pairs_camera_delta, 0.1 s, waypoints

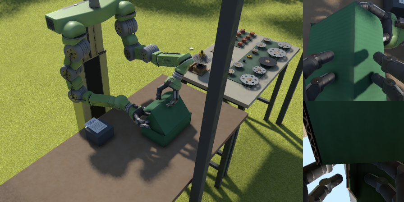R -3 110 1596, 71 40 -58, 69 -51 51, 34, tips 18 -26 146, 18 25 147, -18 24 146, -18 -25 146. L 70 0 1621, -45 85 27, -76 -52 38, 56, tips 19 36 146, 18 -36 147, -18 -37 146, -18 37 146. Base. Camera 2002, 1 -78 -63

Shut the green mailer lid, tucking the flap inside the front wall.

R: position x=-55 y=-28 z=+42 rotation rx=+0.5 ry=+0.3 rz=+0.1 grip=-1 thumb thumb_x=+0 thumb_y=+1 thumb_z=-1 index index_x=+0 index_y=+0 index_z=+0 middle middle_x=+0 middle_y=+0 middle_z=+0 ring ring_x=+0 ring_y=+0 ring_z=-1 | L: position x=+0 y=+3 z=+3 rotation rx=-2.1 ry=+1.7 rz=-2.2 grip=-11 thumb thumb_x=+0 thumb_y=-6 thumb_z=-1 index index_x=+0 index_y=+9 index_z=-2 middle middle_x=+0 middle_y=+9 middle_z=-1 ring ring_x=+0 ring_y=-9 ring_z=-1 | base forward=+0 left=+0 turn_left=+0.0
